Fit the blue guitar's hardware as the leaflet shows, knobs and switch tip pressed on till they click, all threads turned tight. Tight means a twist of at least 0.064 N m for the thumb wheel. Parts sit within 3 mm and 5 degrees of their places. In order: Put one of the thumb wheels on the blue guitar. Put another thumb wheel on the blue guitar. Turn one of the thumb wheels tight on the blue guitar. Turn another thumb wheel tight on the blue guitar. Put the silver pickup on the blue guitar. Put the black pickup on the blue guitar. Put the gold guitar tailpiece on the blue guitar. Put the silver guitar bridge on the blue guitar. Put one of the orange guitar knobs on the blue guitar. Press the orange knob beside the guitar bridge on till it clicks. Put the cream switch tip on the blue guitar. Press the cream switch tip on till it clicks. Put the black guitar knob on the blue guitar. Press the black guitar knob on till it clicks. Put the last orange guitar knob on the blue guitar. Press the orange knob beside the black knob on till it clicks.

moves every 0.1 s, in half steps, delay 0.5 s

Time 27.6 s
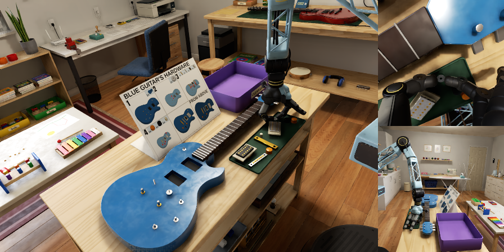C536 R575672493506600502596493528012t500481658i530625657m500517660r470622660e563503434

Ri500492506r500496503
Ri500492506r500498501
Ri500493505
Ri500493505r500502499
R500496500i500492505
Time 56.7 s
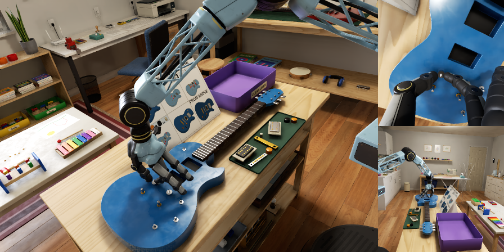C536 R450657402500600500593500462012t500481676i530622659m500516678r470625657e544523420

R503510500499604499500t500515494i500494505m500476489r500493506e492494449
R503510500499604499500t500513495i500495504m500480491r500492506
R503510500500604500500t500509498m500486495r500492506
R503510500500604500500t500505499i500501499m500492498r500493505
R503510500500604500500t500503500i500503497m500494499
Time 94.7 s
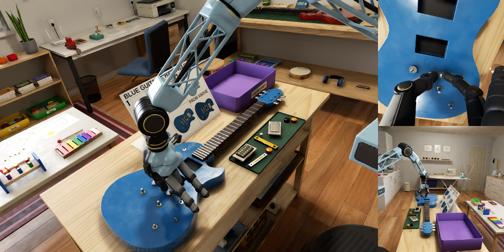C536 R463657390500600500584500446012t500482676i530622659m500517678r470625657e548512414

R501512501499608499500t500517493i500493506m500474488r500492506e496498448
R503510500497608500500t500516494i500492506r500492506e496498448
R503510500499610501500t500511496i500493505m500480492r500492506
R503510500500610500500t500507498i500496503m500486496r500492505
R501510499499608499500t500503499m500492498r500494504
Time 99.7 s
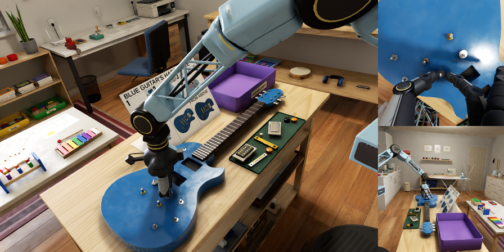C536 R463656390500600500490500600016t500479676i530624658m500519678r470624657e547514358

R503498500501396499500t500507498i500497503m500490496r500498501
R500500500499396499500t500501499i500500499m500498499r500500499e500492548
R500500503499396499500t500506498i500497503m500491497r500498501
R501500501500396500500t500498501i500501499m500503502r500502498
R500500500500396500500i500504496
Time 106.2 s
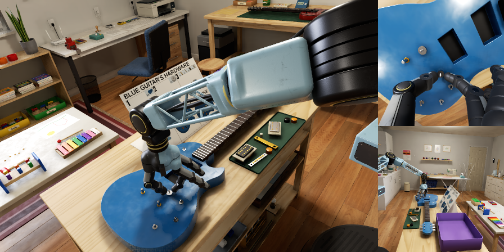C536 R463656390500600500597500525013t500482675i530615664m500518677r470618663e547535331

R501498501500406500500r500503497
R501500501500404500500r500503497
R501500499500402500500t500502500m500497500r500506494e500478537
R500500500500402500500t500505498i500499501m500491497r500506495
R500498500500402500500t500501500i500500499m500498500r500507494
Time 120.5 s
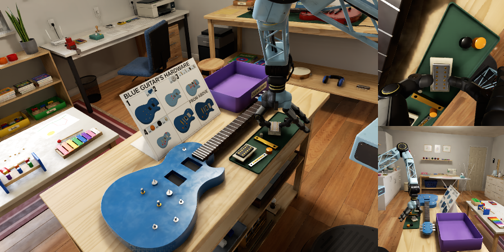C536 R570667473503600499596497472031t500471658i530624657m500525660r470621661e545512399

Ri500492505m500493497r500497502
R500486500i500492505r500494504
R499456499t500504498i500492505r500496503
R483428489500498500500t500505498i500492505m500493497e527454450
R456414473500494500500i500493504e531450424
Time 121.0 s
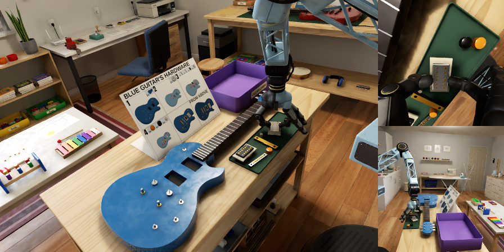C536 R570667473503600499596497472030t500471658i530613666m500525660r470613667e545512399

R425426459500474500500e531456412
R402448445500444500500e530464419
R398470443500416500500e527470439
R404486446500398500500e527472465
R417496453500388500500e527472487
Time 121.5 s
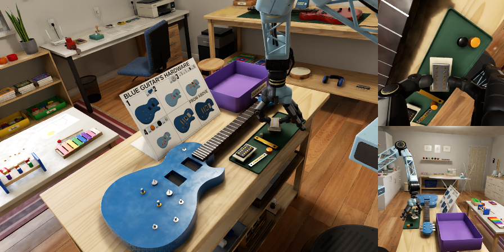C536 R569659472503600499596497472030t500471658i530601673m500524660r470606672e548507394

R425498456500384500500e527472501
R428498459500386500500e524472510
R428498459499386501500e521476516
R428498459499386501500
R428498459499386501500
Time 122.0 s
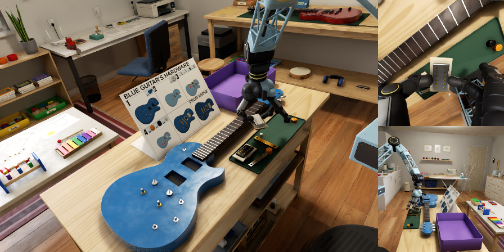C536 R546647460503600501596497527030t500471658i530597676m500524660r470607671e556497377

R429498460500386500500
R429498460500384500500
R428498459500384500500e506494528
R429500460499386501500e500500528
R429500460499386501500e497502534
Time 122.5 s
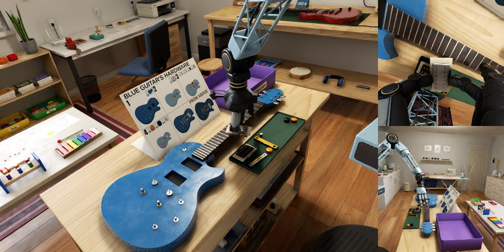C536 R527647449501600503525497597030t500471658i530597676m500524660r470607671e561491378

R429500460500386500500
R429500460500386500500
R431502459500386500500
R432506463499388501500e486518540
R435508463499390501500
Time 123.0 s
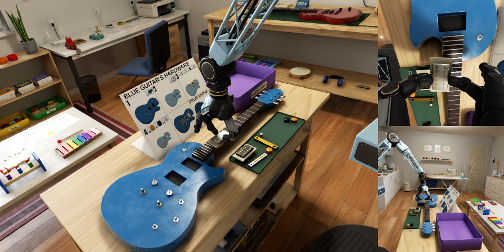C536 R508647438498600503428497569030t500471658i530597676m500524660r470607671e563489385

R446514472500406500500
R467520482500436500500
R487520493499464501500
R496512499499480501500
R500506500
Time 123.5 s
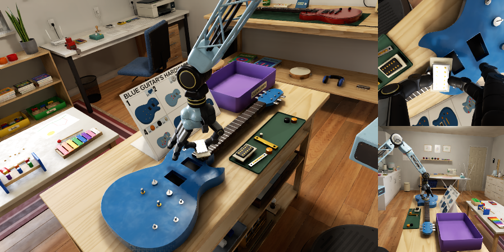C536 R489648428497600500404497473030t500471658i530597676m500524660r470607671e560492394

R501502499500498500500
hold
hold
hold
R500498500
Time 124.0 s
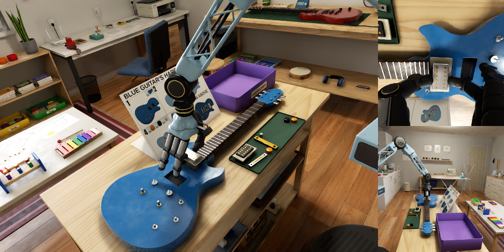C536 R481652423498600498431497427030t500471658i530597676m500524660r470607671e557497401

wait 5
R501498501
hold
hold
hold
R500504500
R499508499500498497500
R499516499
R500520500
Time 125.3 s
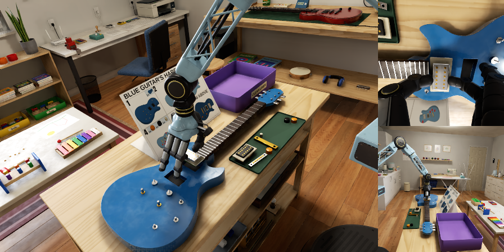C536 R481652423498600498432497427030t500471658i530597676m500524660r470607671e557497401

R501522501
R501520501
R500520500
R500518500
R500510500
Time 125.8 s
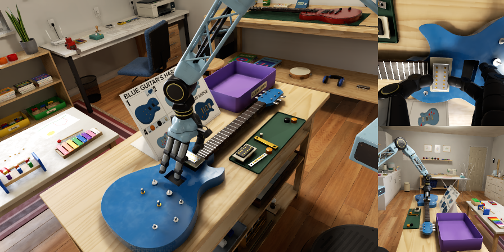C536 R481655423500600498433498426030t500471658i530597676m500524660r470607671e555499401

hold
hold
hold
R500502500t500502499m500496498
Rt500499500m500499500r500501500
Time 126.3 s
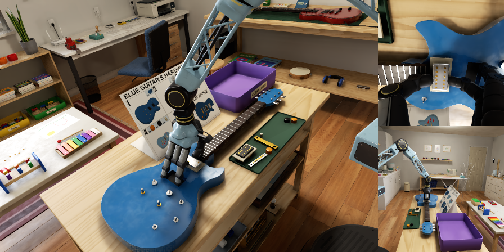C536 R481660423500600498433498426030t500471658i530597676m500525660r470607671e553502402

Rm500501500
Rt500499500
Rt500498500m500502500r500500501
Rm500502500r500498502
Rt500497501r500499501
Rt500497501
R501488501r500501499
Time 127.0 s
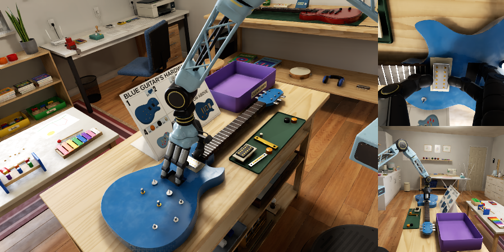C536 R481660423500600498433498426030t500471658i530597676m500525660r470607671e552502402

R504466501t500497501
R518448507501492501500t500499501i500508496m500501500r500505496
R545442514501480501500t500501500i500516491r500511492e547448507
R569452521500458500500t500502500i500521487r500511492e557444525
R586468527499432499500i500517488r500517487e561448547
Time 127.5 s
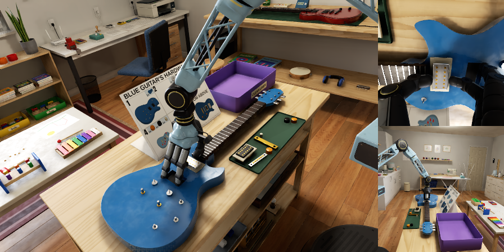C536 R481660423499600498433498426033t500470657i530597676m500527660r470607671e552502402

R593482531499414499500i500512490r500514489e561456561
R598492532499408499500i500507494r500510492e561464564
R598498530500406500500i500504496
R598504530500406500500i500505496r500505496
R595510530499408499500i500505496
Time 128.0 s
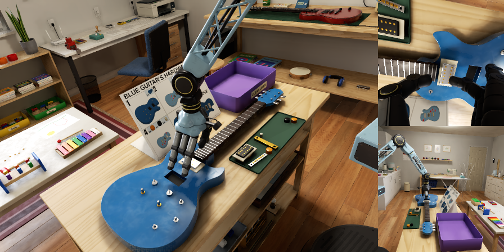C536 R489649425499600499445498417036t500469658i530611668m500528660r470609670e562492404

R591518528500412497500
R576528525500428497500i500501499r500505496
R557538517499454499500i500501499
R537542511499478499500
R517534506500492500500
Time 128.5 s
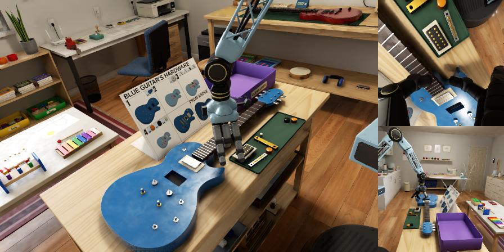C536 R514647433500600498523498403035t500470658i530621660m500528660r470618663e578482420

R506522500e480512497
R501512499
R500506500
hold
hold
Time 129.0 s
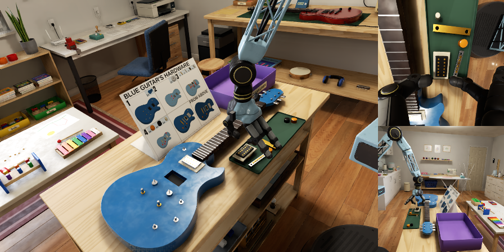C536 R532655439502600498570497429035t500470658i530623658m500528660r470624657e584483432

R500500500
hold
hold
R501516499
R501530499
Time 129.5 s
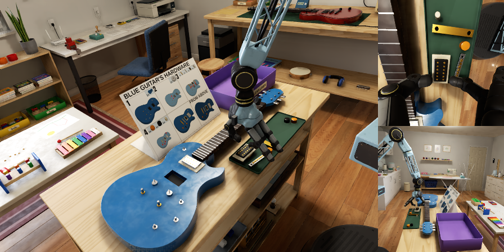C536 R533658439502600498571497430035t500470658i530623658m500528660r470625657e581485432

R501534499
R500526500
R501522499
R500520500
hold
R501504501
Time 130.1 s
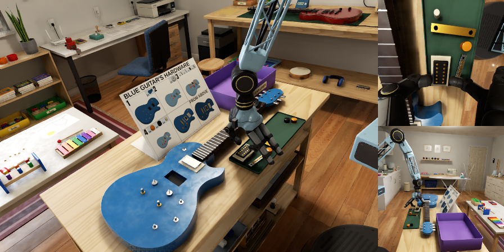C536 R533662439502600498571497429035t500470658i530623658m500528660r470625657e579487433

hold
Rt500504500m500496500
Rt500505500m500495500
Rm500495500
Rt500500499i500501499m500498499
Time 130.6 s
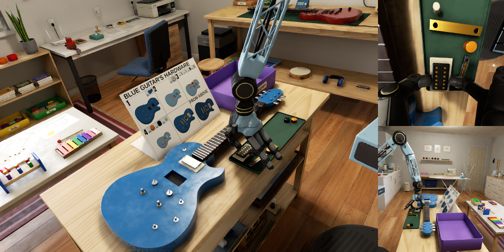C536 R533667439502600498571497430035t500470658i530623658m500528660r470625657e575491434

Rt500502498i500499501m500495497r500497503
Ri500496503r500493506
R500500500t500504498i500494505m500495498r500493506
Ri500493505m500494498r500493506
Ri500492506m500493497r500492506
Rt500505498i500492506r500492506
